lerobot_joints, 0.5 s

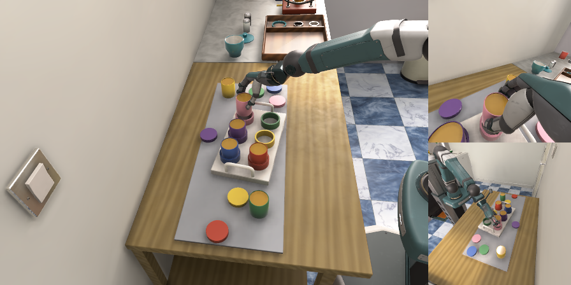R joints 14 19 101 13 44, 679 -121 121, 37 34 -87, 67 -74 0, 49, tips 15 14 124, 21 78 125, 4 78 125. Torso joints 489. Base. Camera 400 683 806, 32 -62 -72, -92 -37 -10
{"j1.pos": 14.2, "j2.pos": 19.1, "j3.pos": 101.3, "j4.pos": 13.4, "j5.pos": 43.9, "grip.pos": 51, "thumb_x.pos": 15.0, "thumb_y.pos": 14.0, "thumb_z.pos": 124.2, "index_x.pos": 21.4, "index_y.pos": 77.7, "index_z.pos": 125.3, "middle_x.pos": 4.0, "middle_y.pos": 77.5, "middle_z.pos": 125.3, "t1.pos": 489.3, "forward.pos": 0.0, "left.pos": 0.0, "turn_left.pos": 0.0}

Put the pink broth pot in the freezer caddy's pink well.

{"j1.pos": 14.3, "j2.pos": 19.7, "j3.pos": 102.1, "j4.pos": 12.0, "j5.pos": 43.8, "grip.pos": 35, "thumb_x.pos": 16.1, "thumb_y.pos": 28.6, "thumb_z.pos": 122.2, "index_x.pos": 20.9, "index_y.pos": 68.2, "index_z.pos": 124.2, "middle_x.pos": 4.7, "middle_y.pos": 72.1, "middle_z.pos": 124.2, "t1.pos": 489.3, "forward.pos": -0.1, "left.pos": 0.0, "turn_left.pos": 0.0}
